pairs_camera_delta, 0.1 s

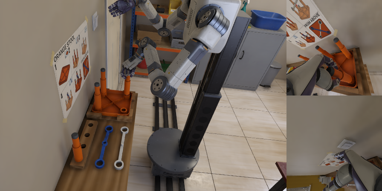R -126 -494 1073, -1 51 -86, -94 28 18, 96, tips 15 -12 123, 21 106 124, 4 106 125, -13 107 122, -28 104 102. L -92 -118 1188, -10 77 62, 89 -20 40, 26, tips 15 -26 124, 24 -65 125, 6 -68 125, -10 -41 66, -22 -39 59. Base. Camera 839, 10 -78 -62

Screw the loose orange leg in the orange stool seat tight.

R: position x=+0 y=+0 z=+0 | L: position x=+0 y=+0 z=+0 rotation rx=-0.1 ry=+0.5 rz=+0.3 grip=-5 thumb thumb_x=+0 thumb_y=-3 thumb_z=+0 index index_x=+0 index_y=+1 index_z=+0 middle middle_x=+0 middle_y=+3 middle_z=+0 ring ring_x=+0 ring_y=+0 ring_z=+0 little little_x=+0 little_y=+0 little_z=+0
